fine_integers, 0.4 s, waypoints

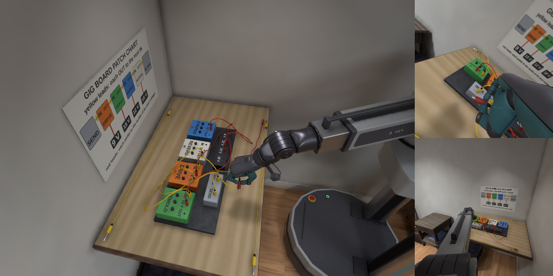R 614 335 157, -1 5 -100, 97 22 0, 0, tips 17 37 103, 19 58 103, 7 33 70, -8 29 64, -17 31 57. Base. Camera 548 820 902, 25 -64 -72, -94 -35 -1
61441,33496,15703,-19358,-24279,-527,0,1736,3724,10345,1903,5782,10301,660,3268,6990,-772,2863,6444,-1681,3106,5656,0,0,0

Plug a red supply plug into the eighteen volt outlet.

64353,31371,23703,-19483,-25477,751,0,1862,4724,9747,2112,4755,9699,657,3282,6981,-795,2892,6319,-1575,3114,5778,-23,-36,1
